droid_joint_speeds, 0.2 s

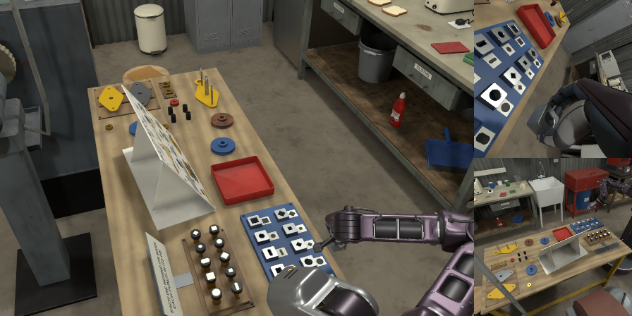R joints 112 69 -119 129 49 -80 69, 451 -293 951, -3 -30 -95, 99 -14 1, 31, tips 13 17 104, 20 60 105, 5 61 105, -9 35 47, -18 35 43. Torso joints 626. Base. Camera -149 196 1843, 72 -25 -65, -33 -94 1

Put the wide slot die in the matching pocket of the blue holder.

[-0.32, -0.22, 0.01, 0.25, -0.39, 0.02, 0.49, 0.80, 0.000, 0.000, 0.000, 0.000, 0.000, 0.000, 0.000, 0.000, 0.000, 0.000, 0.000, 0.000, 0.000, 0.000, 0.000, 0.000, 0.000, 0.000, 0.00]
